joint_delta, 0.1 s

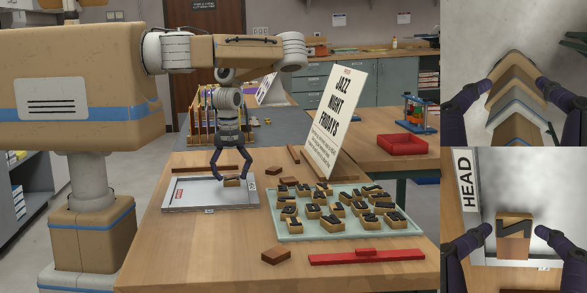R joints 87 66 -111 139 -75 -20 58, 219 -350 34, 0 0 -100, -23 97 0, 55, tips 0 -36 146, 0 35 146. L joints 115 46 -121 131 -70 3 -53, 299 298 117, 0 1 -100, 71 -70 0, 56, tips 0 37 146, 0 -36 147. Torso joints 503. Base. Camera -1083 -658 467, 94 24 -25, 24 -97 -6

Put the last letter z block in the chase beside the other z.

R592533456527490547495501t500500500i500500500 L502500501502499502501501t500500500i500500500 T499 B500500500
